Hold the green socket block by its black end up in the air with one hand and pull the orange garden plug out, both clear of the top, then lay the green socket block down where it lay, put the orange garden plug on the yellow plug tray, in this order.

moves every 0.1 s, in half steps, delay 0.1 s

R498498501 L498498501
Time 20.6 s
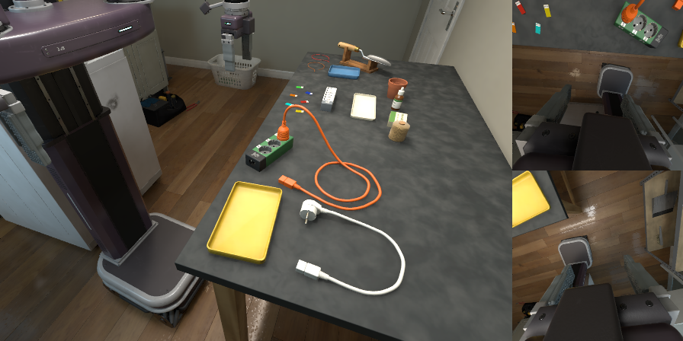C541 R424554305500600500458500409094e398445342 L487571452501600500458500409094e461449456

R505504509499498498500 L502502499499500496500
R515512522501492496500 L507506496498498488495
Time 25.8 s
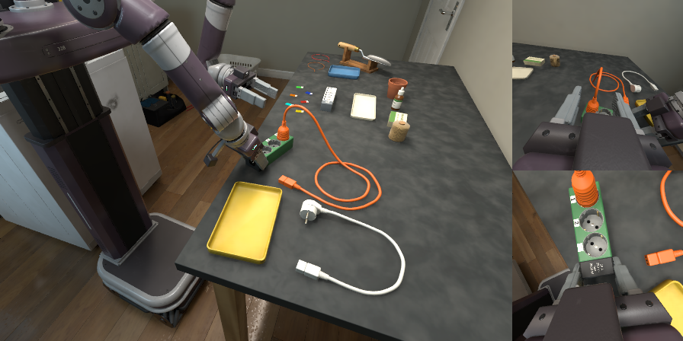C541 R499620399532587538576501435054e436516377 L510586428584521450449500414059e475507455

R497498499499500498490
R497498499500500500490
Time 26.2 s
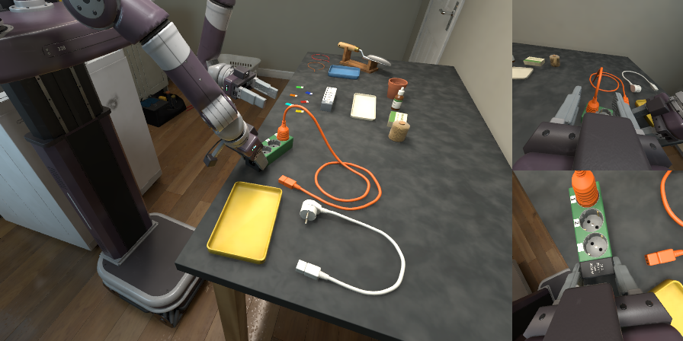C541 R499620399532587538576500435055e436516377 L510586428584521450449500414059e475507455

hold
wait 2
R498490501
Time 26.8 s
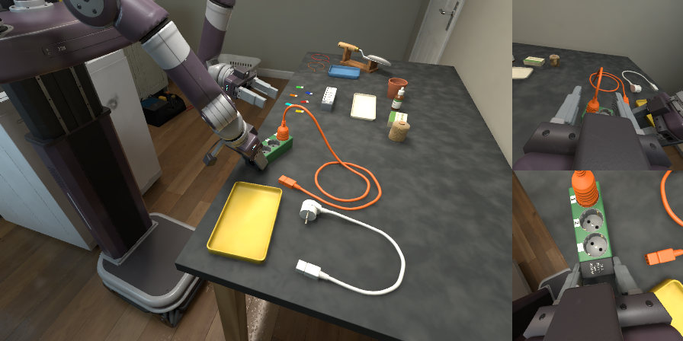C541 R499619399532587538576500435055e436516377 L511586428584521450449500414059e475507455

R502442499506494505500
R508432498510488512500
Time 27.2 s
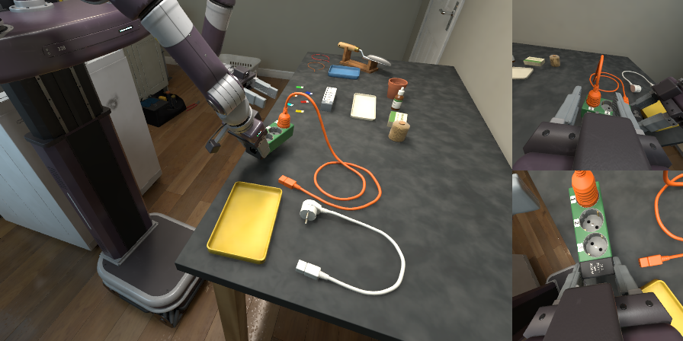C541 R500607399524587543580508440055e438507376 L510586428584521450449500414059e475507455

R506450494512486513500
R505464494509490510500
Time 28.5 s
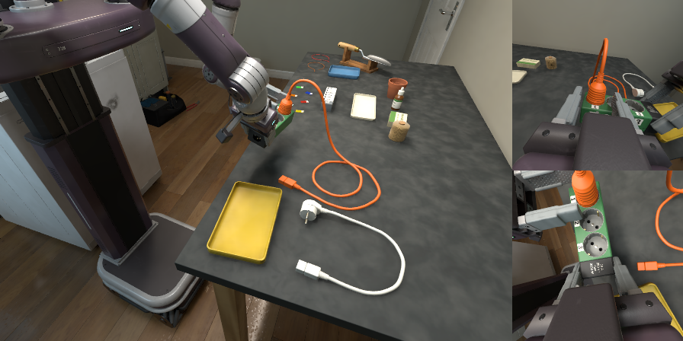C541 R502598398511585552584521449055e443504372 L520588423583519448447499415052e476509452

R496496501 L510506491
hold
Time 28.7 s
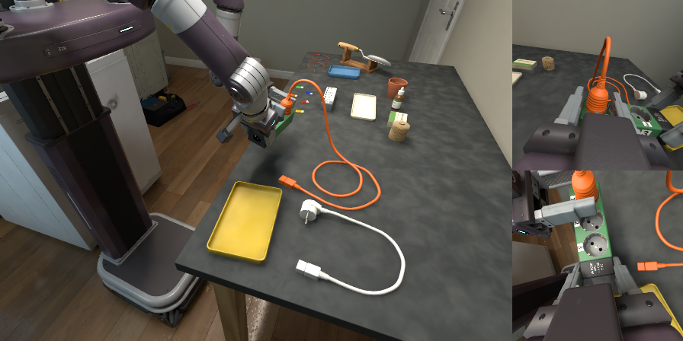C541 R502598398510585552583521449055e443504372 L524590421583519448447499415052e477510451

hold
L496498501500500500460
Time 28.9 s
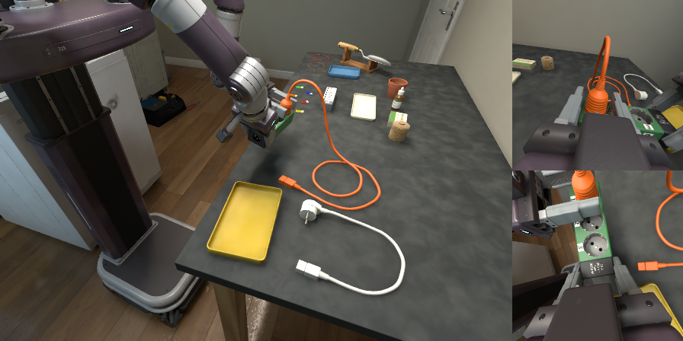C541 R502598398510585552583521449055e443504372 L524590420583520448447499415052e477510450

L497498499500500500460
L497498499500500500460
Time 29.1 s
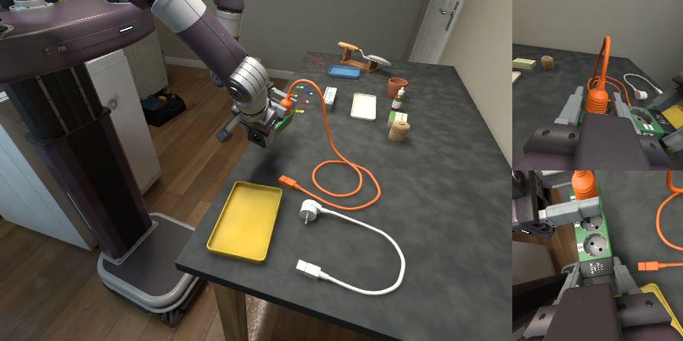C541 R502598398510585552584521449055e443504372 L524590421583520448447499415052e477510450

L497498499502500499490
L496498499502500499490
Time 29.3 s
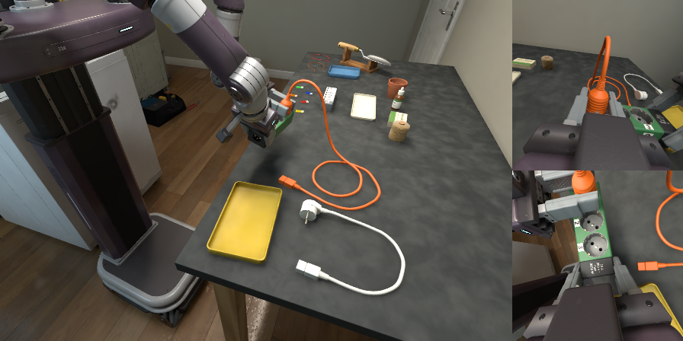C541 R502598398510585552584521449055e443504372 L524590421583520448447499415035e477510450

L496498499499500498490
hold
hold
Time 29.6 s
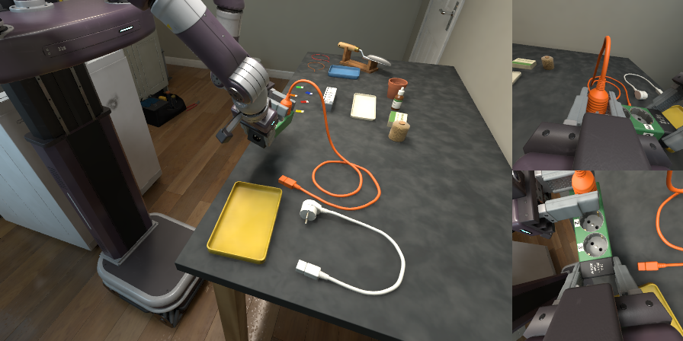C541 R502598398510585552584521449055e443504372 L524590421583520448447499415035e477510450

hold
hold
L497492499498500492500
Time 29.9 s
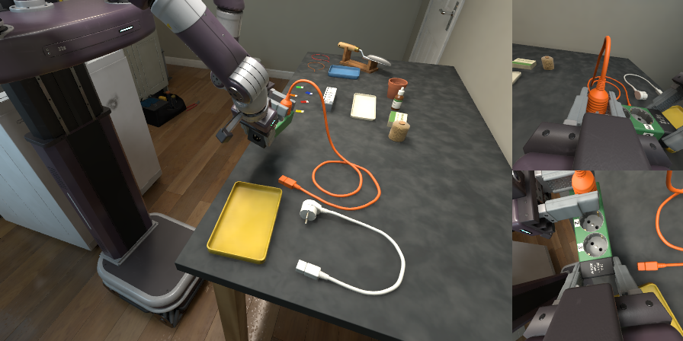C541 R502598398511585552584520449055e443504372 L524590421583520448447499415035e477510450

L497486499493500483500
L496482499487500477500
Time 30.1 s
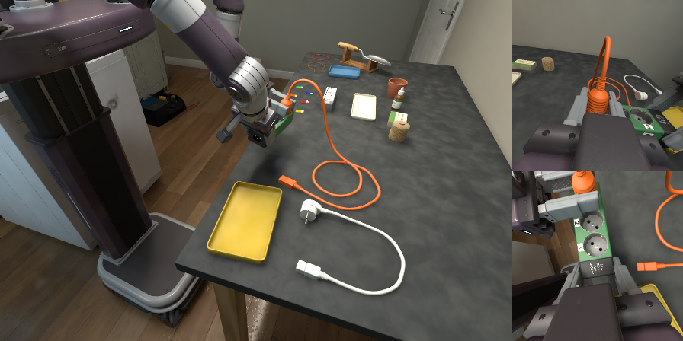C541 R502598398512585551584519449055e443504372 L524590421584517448447499415035e477511450

L496480499482500470500
L496480499482500468500
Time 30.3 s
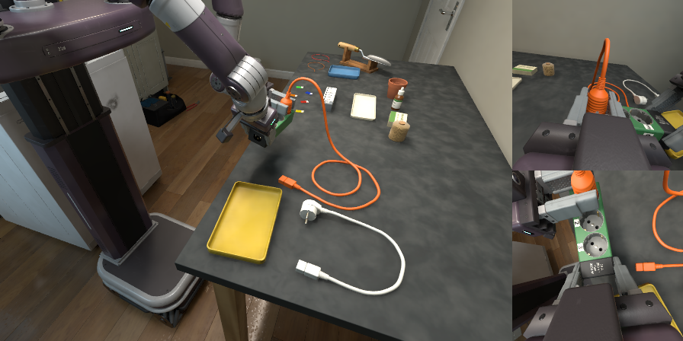C541 R502598398512585551584518450055e443503372 L524589421585509448448499415035e476514450

L496480499482500468500
L496482499483500472500
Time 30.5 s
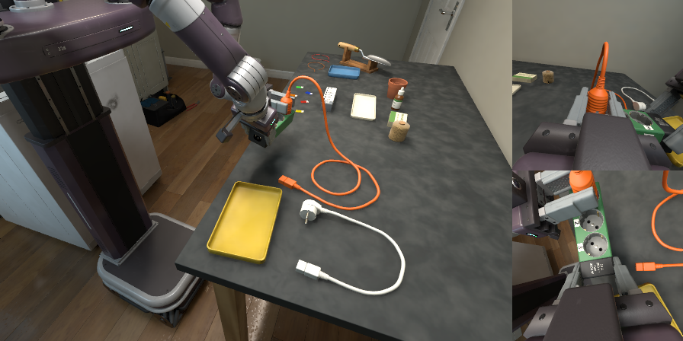C541 R502598398512585551584518449055e443503372 L524587421585497448448500415036e475519451

L496486499486502475510
L496488499491502484508
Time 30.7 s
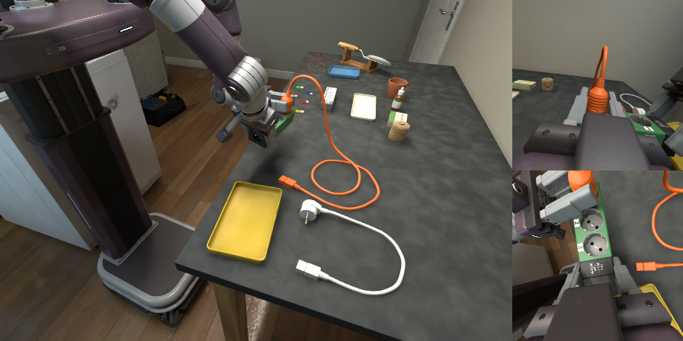C541 R502598398512585551584519449055e443503372 L524586421585488448448500415035e474524451

hold
hold
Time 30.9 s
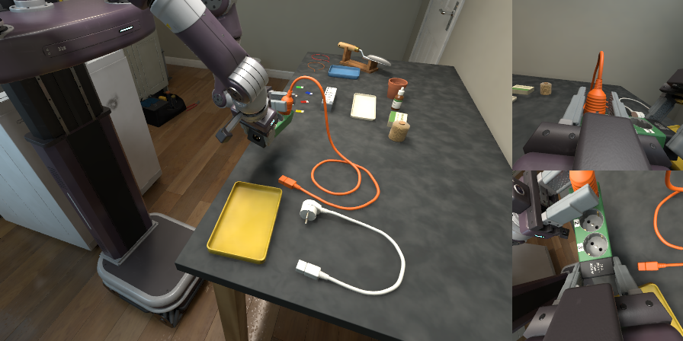C541 R502598398510585552584521449055e443504372 L524585421584483448447500415044e474527451

L497500499500498500500
L497506499508498512500
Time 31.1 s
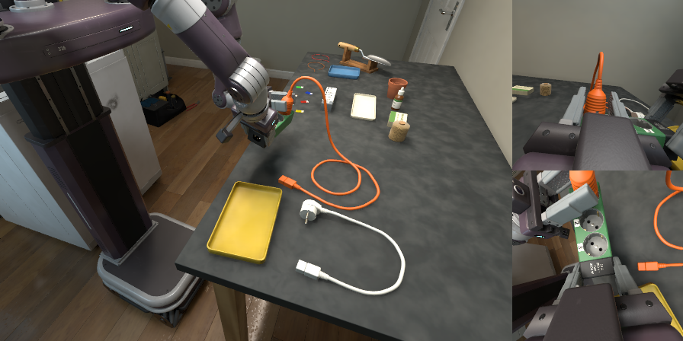C541 R502598398510585552584521449055e443504372 L524585421584482448447500415044e474527451

L497512499516500524500
L497514499518502530500
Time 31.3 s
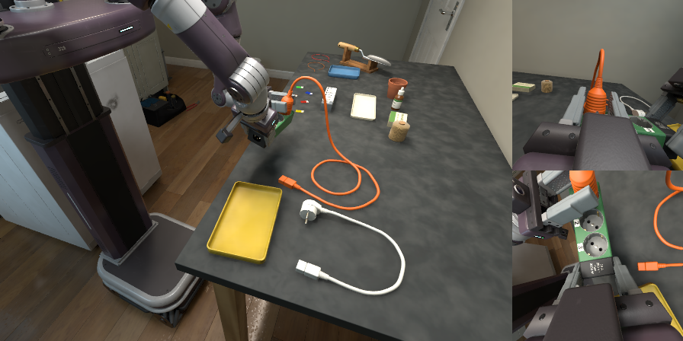C541 R502598398510585552584521449055e443504372 L524586421585489448448500415044e474526451

L499514498518500532500
L499514498520500530500
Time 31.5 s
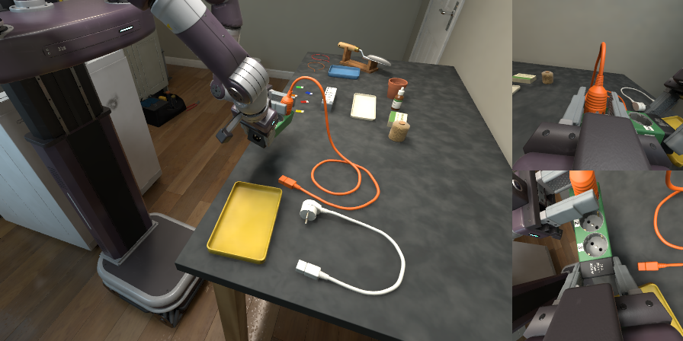C541 R502598398510585552584521449055e443504372 L524588421585502447447500415044e475520451

L497510499516500524500
L497506499509500514500
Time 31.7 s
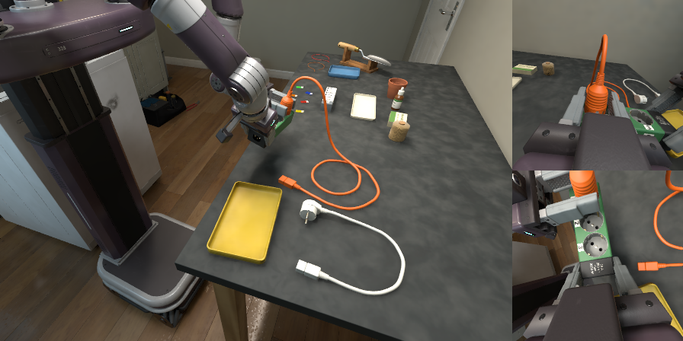C541 R502598398510585552584521449055e443504372 L524590421584515448447500415044e476514450

L497500499504500505500
hold
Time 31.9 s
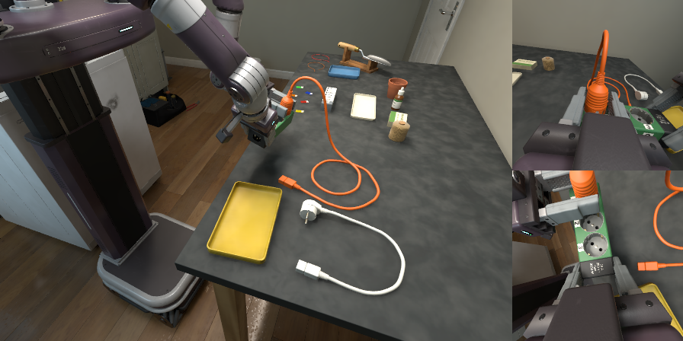C541 R502598398510585552583521449055e443504372 L524590420583520449448500415044e477511450

L498496501500500500460
L498498501500500500460
